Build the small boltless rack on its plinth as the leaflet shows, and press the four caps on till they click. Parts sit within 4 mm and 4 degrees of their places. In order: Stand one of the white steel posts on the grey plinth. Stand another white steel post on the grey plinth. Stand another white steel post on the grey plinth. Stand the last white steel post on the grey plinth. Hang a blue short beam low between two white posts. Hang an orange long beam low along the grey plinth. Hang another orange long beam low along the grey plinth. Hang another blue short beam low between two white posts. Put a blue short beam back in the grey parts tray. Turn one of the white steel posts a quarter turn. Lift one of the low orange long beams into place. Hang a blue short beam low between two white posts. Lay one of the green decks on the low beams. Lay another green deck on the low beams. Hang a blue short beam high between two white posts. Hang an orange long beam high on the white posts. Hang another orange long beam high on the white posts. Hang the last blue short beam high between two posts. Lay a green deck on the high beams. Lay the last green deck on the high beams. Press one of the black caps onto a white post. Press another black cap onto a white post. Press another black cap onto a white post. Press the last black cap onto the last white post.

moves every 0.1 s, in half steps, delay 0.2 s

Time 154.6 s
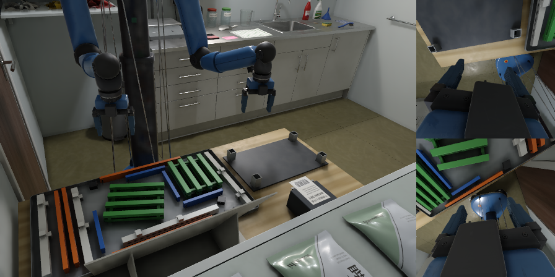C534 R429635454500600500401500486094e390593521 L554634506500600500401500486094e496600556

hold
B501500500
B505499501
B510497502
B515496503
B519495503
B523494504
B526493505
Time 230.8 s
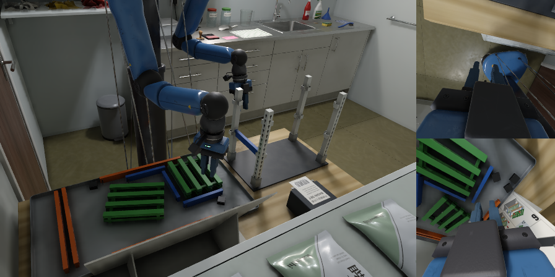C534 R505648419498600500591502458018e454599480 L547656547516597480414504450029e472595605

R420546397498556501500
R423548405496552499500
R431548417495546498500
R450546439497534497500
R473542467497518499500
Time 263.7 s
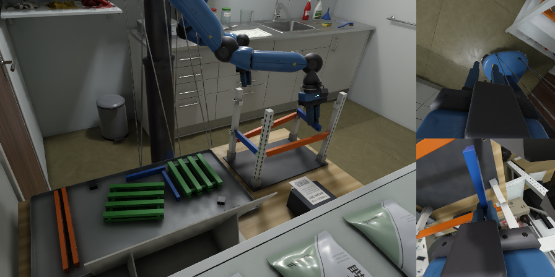C534 R609639492520595477594489533011e520581527 L560656617521597485431504428029e472595654

hold
hold
R514500510498502501500
R528502519498504501500
R529504521498500501500
R522506520500494500500
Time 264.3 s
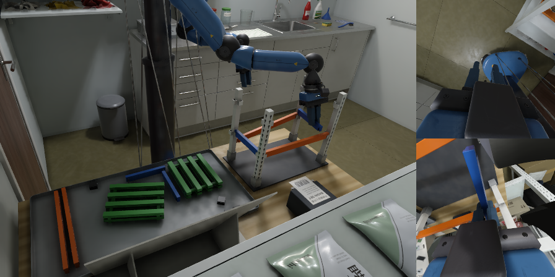C534 R611640493519595476594489533011e522580528 L559656617521597485431504428029e472595654

R521506516500484500500
R519506512500478500500
R515504507501480497500
R510504505501486497500
R504506501500492500500
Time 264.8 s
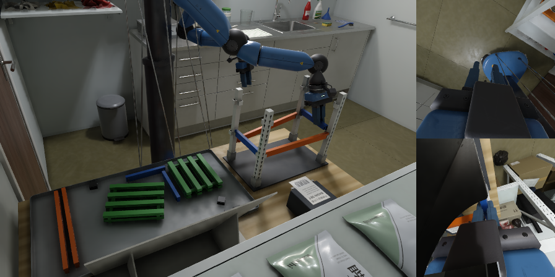C534 R618641498522595478589489545011e528574529 L560656617521597485431504428029e472595654

R502508499
R500510500
R500510500
R500512500
R500512500
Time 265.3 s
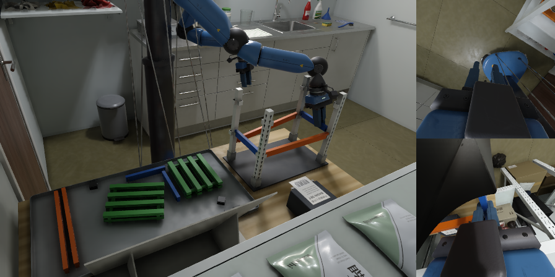C534 R618644498523595479587490548011e528573528 L560656617521597485431504428029e472595654

R501510502
R503506501
hold
hold
hold
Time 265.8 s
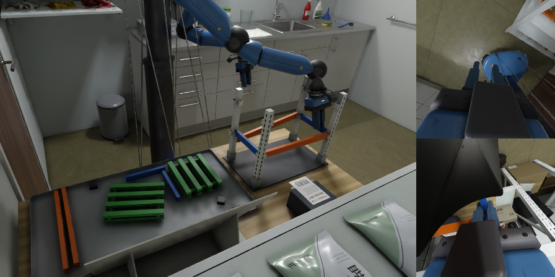C534 R619646498523595479587490548011e529572528 L560656617521597485431504428029e472595654

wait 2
R500502500500502500510
hold
R501502502500500500500
R500500500
R498490501
R493472505
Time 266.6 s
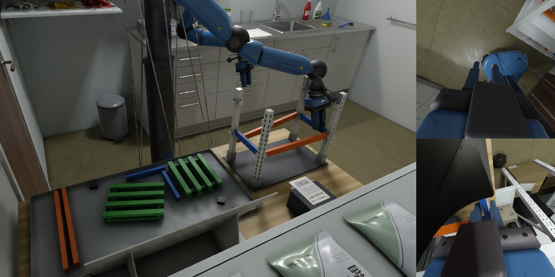C534 R619647498523595479587490548021e530572528 L560656617521597485431504428029e472595654

R488454509502500499500
R483442506506502500500
R473442501513500502500
R456450497523494504500
R440464505525484506500
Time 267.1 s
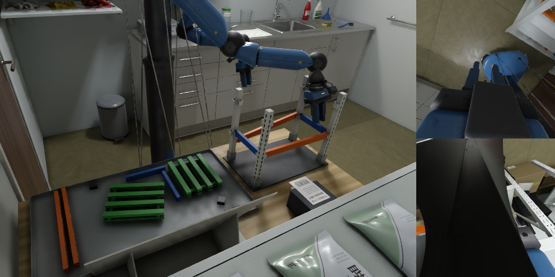C534 R616636499523596482587488547021e524578528 L560656617521597485431504428029e472595654

R424478519519474506500
R417488535510468505500
R418492545504466505500
R431494544502470506500
R451496535501478504500
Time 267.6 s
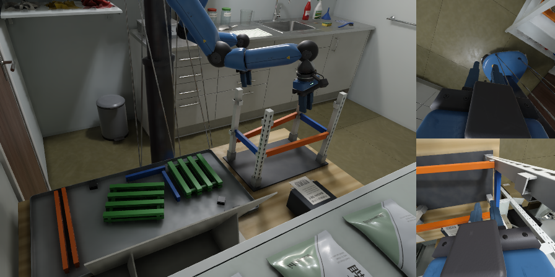C534 R600629503521598500579483559021e512587527 L560656617521597485431504428029e472595654

R473498520501488502500
R489502506501494502500
hold
R502500499
hold
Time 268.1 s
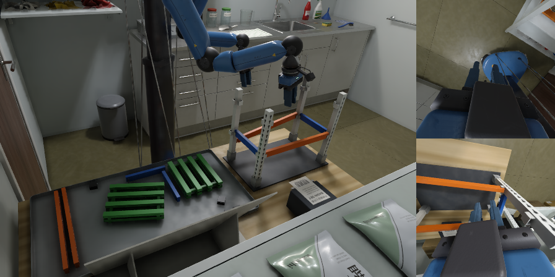C534 R588628511518598504567484572021e504593531 L560656617521597485431504428029e472595654

B500498496
B501492483
B502485466
B502479451
B502475441
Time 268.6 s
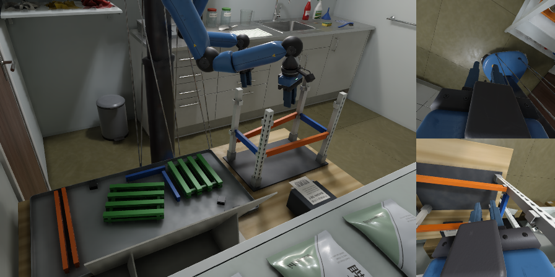C534 R586627508518598504569485571021e502593528 L560656615520597484429503429029e473595652

B503473438
B503475441
B502479449
B501486464
B500493482
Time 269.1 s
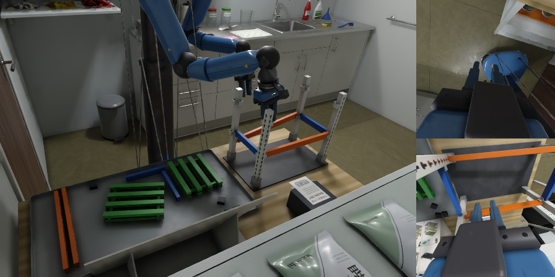C534 R557628471519598501582484554021e481593511 L554656582517597481416504446029e478595638

hold
hold
hold
hold
hold
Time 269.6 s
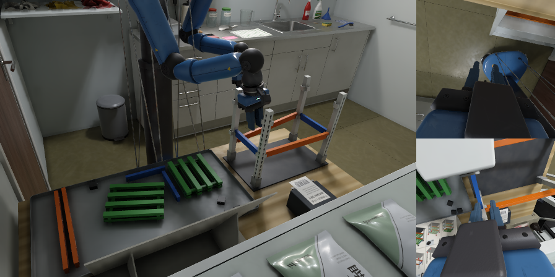C534 R547627463519598499586484549021e473593507 L551656574515597479412504452029e479595634

hold
hold
hold
hold
L503496484502510499500
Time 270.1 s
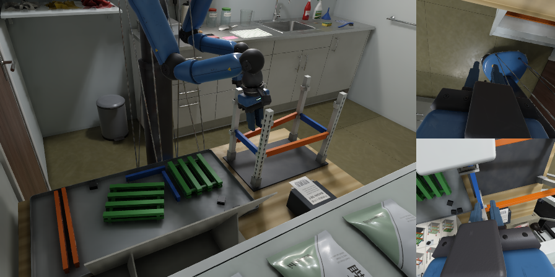C534 R547628462519598499586484549021e473593507 L551656573515597480412504452029e479595634

L504492464504522499500
L508488442508538499500
L512484423514550497493
L516482409517560494500
L519478399517564494500
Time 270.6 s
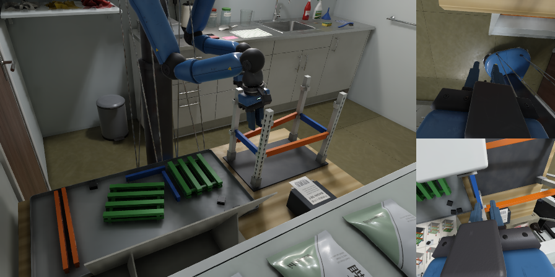C534 R547628463519598499586484549021e473593507 L553654564512597481404507472029e492600630

L524474396519566493500
L524472396521566492500
L525470395521566494500
L528470396521566494500
L532468395521566494500
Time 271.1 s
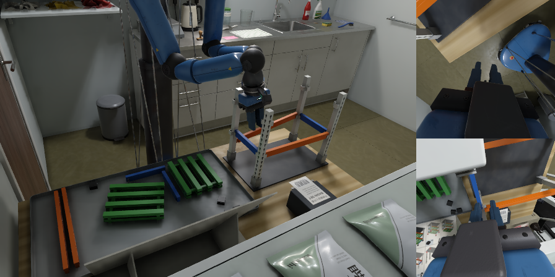C534 R547628463519598499586484549021e473593507 L558647536511599493407513534022e514605605

L532470397520564497500
L530480406518558498500
L525492423516550496500
L516510451510532498500
L507524478504514499500
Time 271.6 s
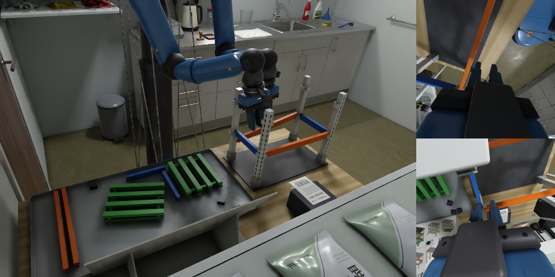C534 R547628463519598499586484549021e473593507 L566641509514599505443504582022e527598575

L502518495
L501506502
L499502503498500501500
hold
L500500500
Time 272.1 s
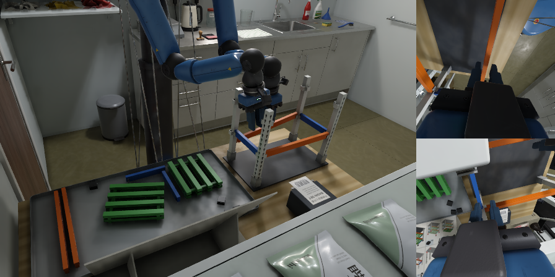C534 R547628463519598499586484549021e473593507 L568644504516599507452501588022e528596572

hold
hold
hold
L501506502502500499500
L503516501
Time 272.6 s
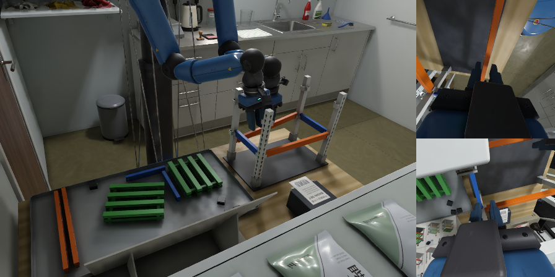C534 R547628463519598499586484549021e473593507 L568644504515599507452501588022e528596573

L503524501502502499500
L504528501
L503528503500500500500
L503524503
L503518503
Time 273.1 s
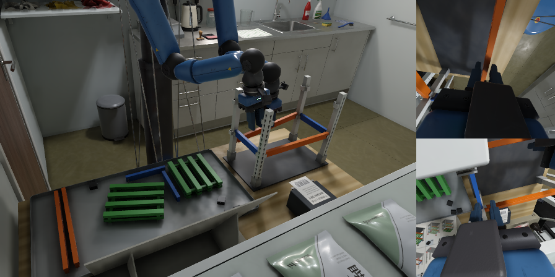C534 R547628463519598499586484549021e473593507 L569651504516598508453500588022e528596573

L503512501
hold
hold
L500500500500500500478
hold
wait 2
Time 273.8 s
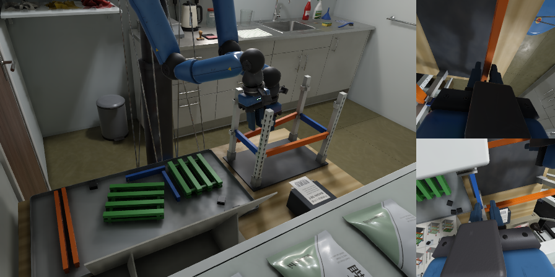C534 R547628463519598499586484549021e473593507 L570654504516598508452500588022e528596573

hold
hold
hold
L498496501499500503500
L497490499498500505500
L497486499495500508500
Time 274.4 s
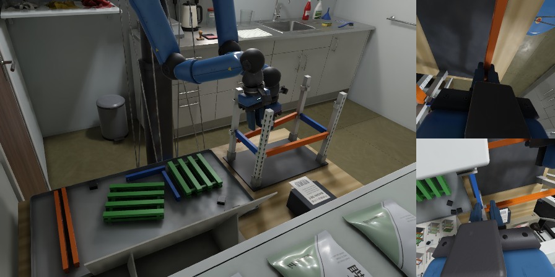C534 R547628463519598499586484549021e473593507 L570654504515599508452500588011e528596573

L497482499493500511500
L496478499493500511500
L497476497492500514500
L497476499494500513500
L498478501496500508500
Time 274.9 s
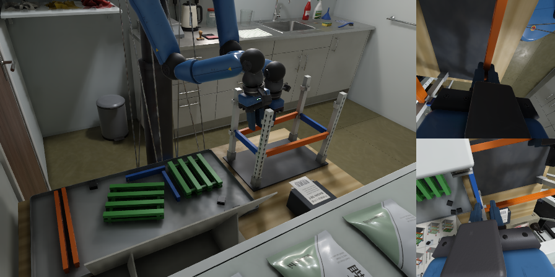C534 R547628463519598499586484549021e473593507 L569649504504600502452501588011e530597574

L498480501
L500482500
L500482500
L499484503
L499488504498502501500
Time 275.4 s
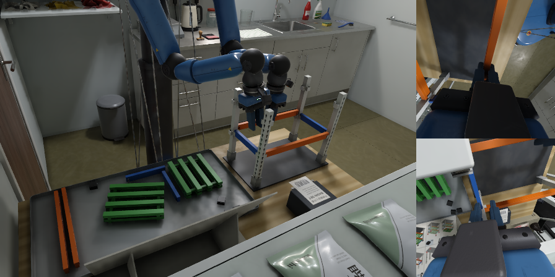C534 R547628463519598499586484549021e473593507 L569644504501600500453500588011e531596574

L498492507499506503500
L496492512501508502500
L492492514500510500500
L487492516500508500500
L481492518500506500500
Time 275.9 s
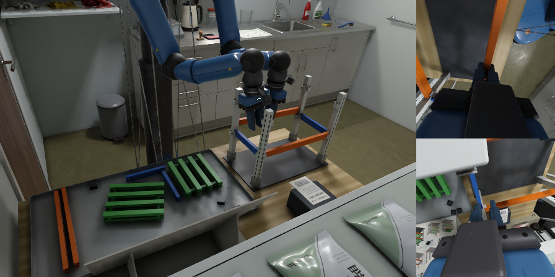C534 R547628463519598499586484549021e473593507 L568641506500600500457500590011e530597575

L479494525500502500500
L482496532500498500500
L487506535503492501500
L493520534505488502500
L494536543508490504500
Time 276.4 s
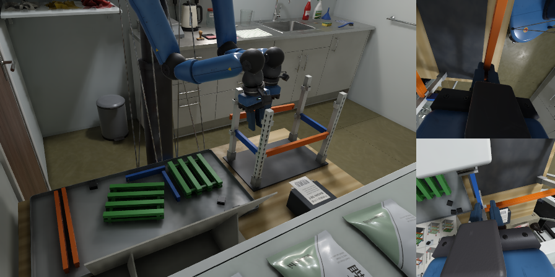C534 R547628463519598499586484549021e473593507 L563641514500600500457500590011e526600582

L495548555506494504500
L496552559505496502500
L497548555505498502500
L496536542
L498524529503500501500
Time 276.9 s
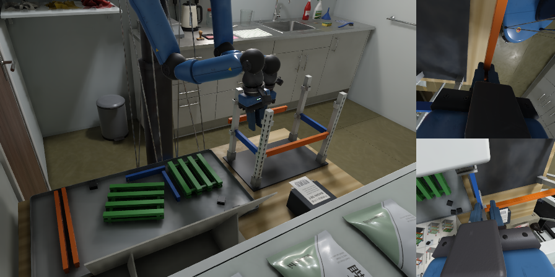C534 R547628463519598499586484549021e473593507 L562652526497600505452494588011e523603590

L498510513
hold
hold
hold
hold
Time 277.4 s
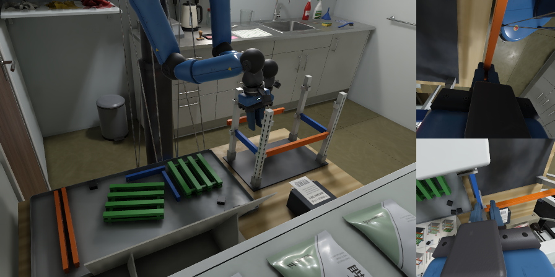C534 R547628463519598499586484549021e473593507 L562657531496600507452492588011e521604594

R491512505503500503500
R482526509505502507500
R476538509508502510500 L500500500
R474542510508502510500
R482542509505500509500
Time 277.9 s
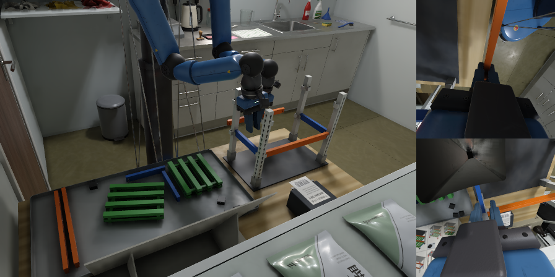C534 R545631464515599501587486548021e472593507 L562656531496600507452492588011e521604594

R491540505504500505500
R497534503
R499528503
R501524504
R503522501
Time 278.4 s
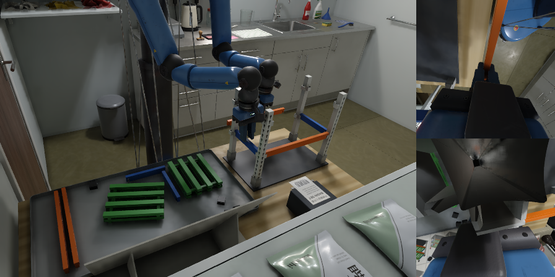C534 R541643466510599506588488547021e471594508 L562657531496600507452492588011e521604594

R503518501
R503512501500500500479
hold
R500500500
hold
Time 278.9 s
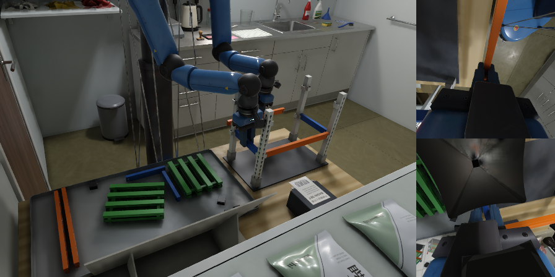C534 R542648466510599506588488547017e471594508 L562657531496600507452492588011e521604594

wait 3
R500496500
R500492500
R500486500
R498482501
R498482501
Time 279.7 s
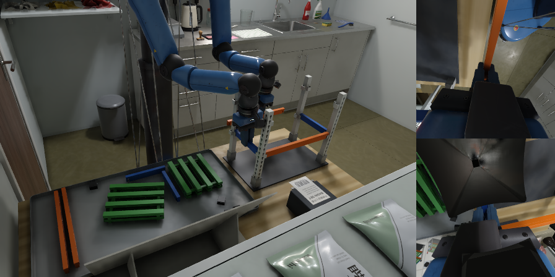C534 R542646466510599506588488547011e471594508 L562657531496600507452492588011e521604594

R500482500
R496486501500506500500
R492490501500512500500
R488494496500518500500
R485492493500522500500
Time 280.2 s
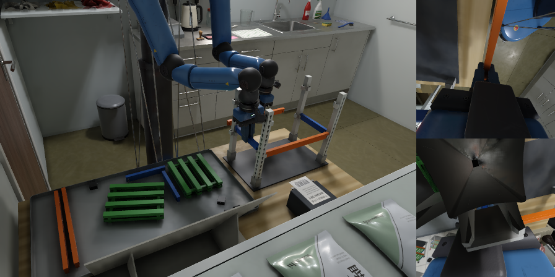C534 R542642466510599506588488545011e471594508 L562657531496600507452492588011e521604594

R483492489500518500500
R481494483500510500500
R476494481500502500500
R468496482499494503500
R465504485500486506500
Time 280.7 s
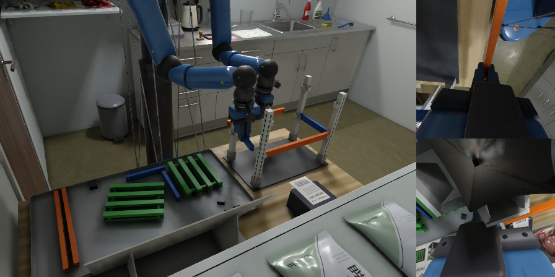C534 R538641463511599504594488531011e468596508 L562657531496600507452492588011e521604594

R467518491501480508500
R462550488498480511500
R458580485494484513500
R462600484493492509500
R469604486493498505500
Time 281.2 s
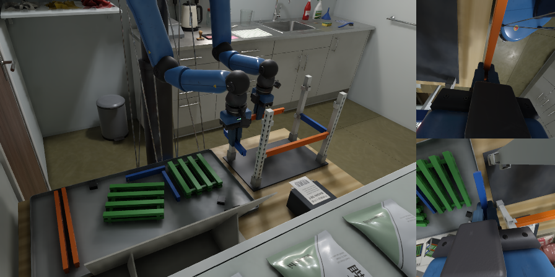C534 R527648459503600504589495544011e464597508 L562657531496600507452492588011e521604594

R482590492494500500500
R493572498496500499500
R498554501
R500540500
R502526499
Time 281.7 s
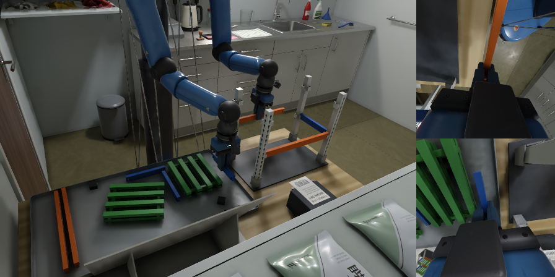C534 R522673457499600500588501547011e463597508 L562657531496600507452492588011e521604594

R502516499
R500510500
R498508501
R498506501
hold
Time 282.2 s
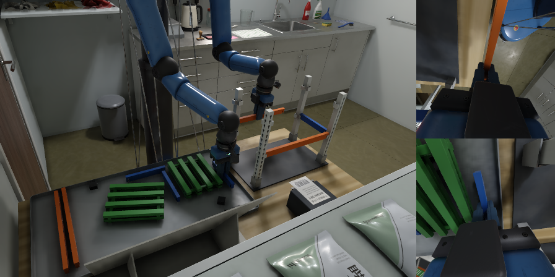C534 R522679456500600500588500547011e465597507 L562657531496600507452492588011e521604594

R501500502
hold
hold
hold
R500500500500500500510
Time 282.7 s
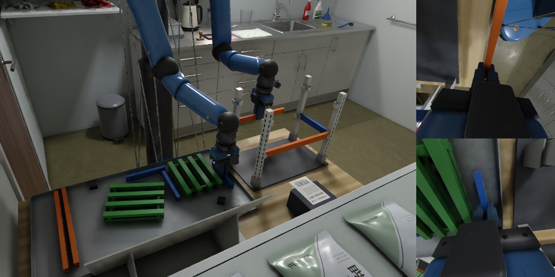C534 R522680457500600500588500547011e465596507 L562657531496600507452492588011e521604594

hold
hold
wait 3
R498488501
R498468501
R500450500
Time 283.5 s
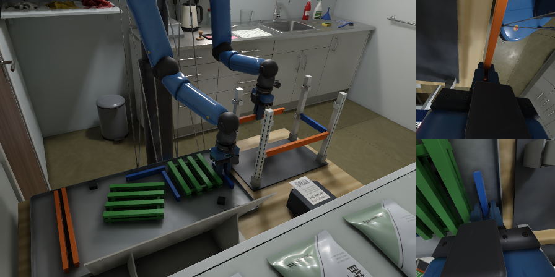C534 R522680456500600500588500547021e465596507 L562657531496600507452492588011e521604594

R500438500
R500436506499512498500
R500442517497532492500
R497454527496548489500
R495466532495560487500
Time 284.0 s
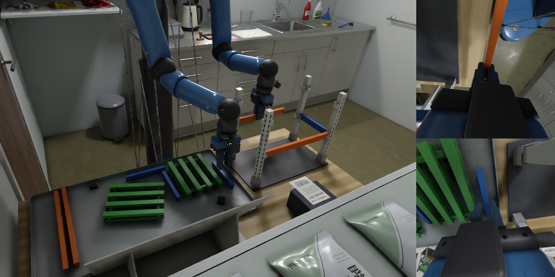C534 R522666457501600499590500543021e462598510 L562657531496600507452492588011e521604594

R493474534496568482510
R492478535498570482500
R491480533498568482500
R490480531499568479500
R488478532500568477500
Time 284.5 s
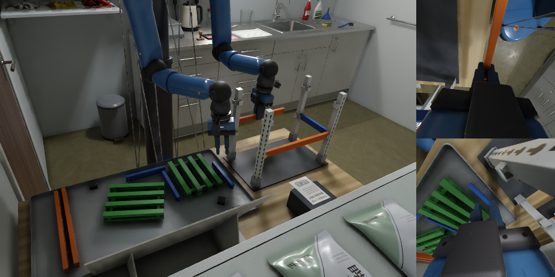C534 R520656466513599490597485482031e449604522 L562657531496600507452492588011e521604594

R488476532500566477500
R492474535501566478500
R494472536503568478500
R498472535504568477500
R502472533504566477500
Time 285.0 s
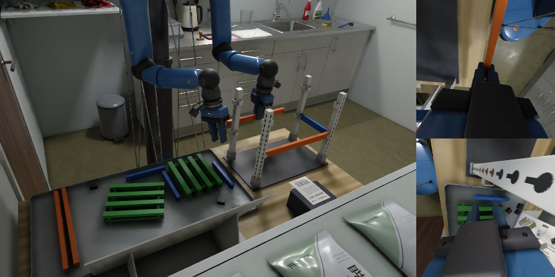C534 R518649475524595478563468429031e436605532 L562657531496600507452492588011e521604594

R503470531504566477500
R506472528506566476500
R508472527507566474500
R510472526507566474500
R511472526507564472500
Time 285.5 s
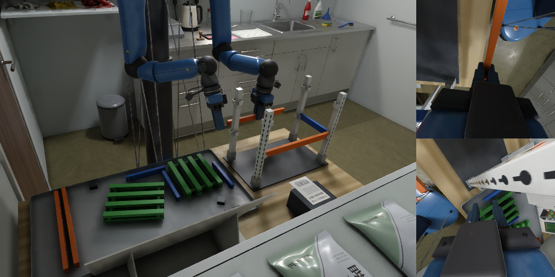C534 R518642483526590466507463407031e431605535 L562657531496600507452492588011e521604594

R513472523506564470500
R513472523507564468500
R516472522507562466500
R520472520505556466500
R522474520503550467500
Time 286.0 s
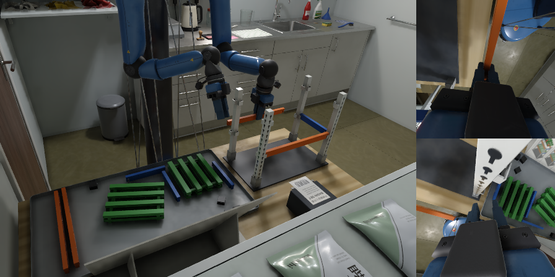C534 R521634490526585455444476421031e431605534 L562657531496600507452492588011e521604594

R518480515502540471500
R512488510501526480500
R508492505500514489500
hold
hold
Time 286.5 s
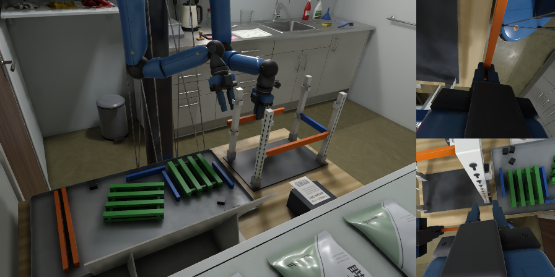C534 R527628495528579446412499452031e434605533 L562657531496600507452492588011e521604594

R500500500500500500500
hold
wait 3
R505510483
R512520468501500497500
R517522466
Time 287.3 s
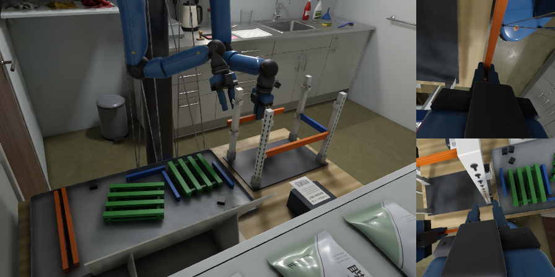C534 R527628494528579445412499453031e434605533 L562657531496600507452492588011e521604594

R517520470
R511514479
R508510486
R505506490
R502504493500500500469
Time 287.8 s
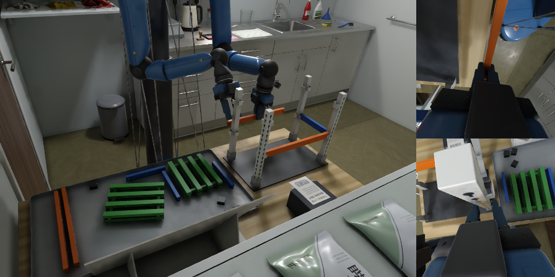C534 R531634486529579446412501453031e437605532 L562657531496600507452492588011e521604594

R501502497
hold
hold
hold
hold
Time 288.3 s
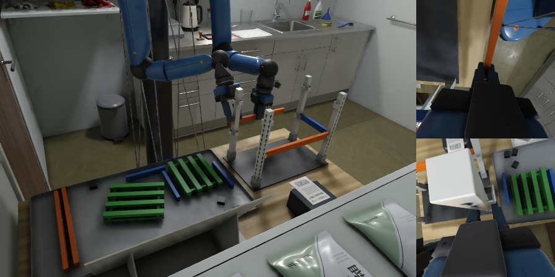C534 R532635485529579446412501453019e438605532 L562657531496600507452492588011e521604594

hold
R500494500
R500488500
R500480500
R498474501
R499466503
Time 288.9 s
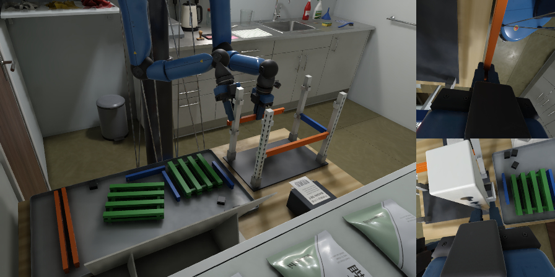C534 R532633485529579446412501453020e438605532 L562657531496600507452492588011e521604594

R499464503
R501464502
R500464500
R500472500
R500480500498498501500
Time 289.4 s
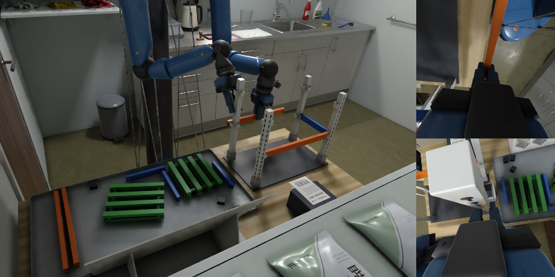C534 R532624485529579446412501453020e441605532 L562657531496600507452492588011e521604594

R498490501498490501500
R498496501500480500500
R497500499500466500500
R497500499499456498500
R497500499499450498500
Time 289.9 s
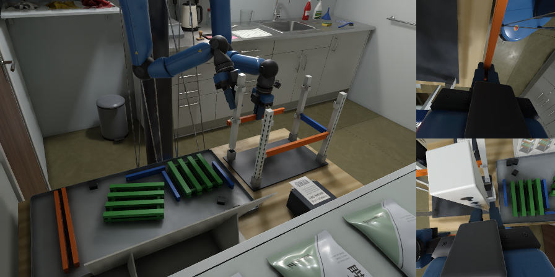C534 R532621485537579451420500440020e438605532 L562657531496600507452492588011e521604594

R497498499500446500500
R498498501500446500500
R498500501498446501500
R499500498497444499500
R499500498499444498500
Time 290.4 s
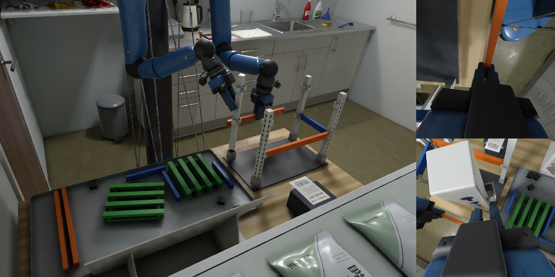C534 R531622485556579475459500409020e433605534 L562657531496600507452492588011e521604594

R499500498500446500500
R497500499498446501500
R499498498498444501500
R500500500500446500500
R500500500500450500500
